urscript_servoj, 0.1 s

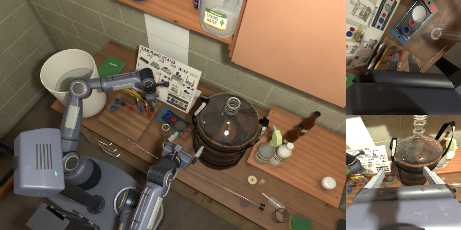R joints -13 -37 -2 124 -38 37 19, 365 -290 461, 88 -2 -47, -3 -100 0, 109. L joints 3 59 50 65 -57 84 -13, 574 33 216, 4 -7 -100, -86 -51 0, 28. Torso joints 579. Base. Camera 8 -456 1448, 39 25 -89, 51 -86 -2
servoj([-0.2303, -0.6468, -0.0300, 2.1585, -0.6617, 0.6426, 0.3378]) # right
rq_move(2) # right
servoj([0.0465, 1.0285, 0.8806, 1.1386, -0.9902, 1.4626, -0.2248]) # left
rq_move(191) # left
set_torso([0.579])
set_base([0.000, 0.000, 0.0000])

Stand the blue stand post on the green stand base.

servoj([-0.2286, -0.6473, -0.0299, 2.1614, -0.6631, 0.6402, 0.3395]) # right
servoj([0.1625, 0.9628, 0.9003, 1.2329, -0.9956, 1.4800, -0.2056]) # left
rq_move(196) # left
set_torso([0.580])
set_base([0.000, 0.000, -0.0001])
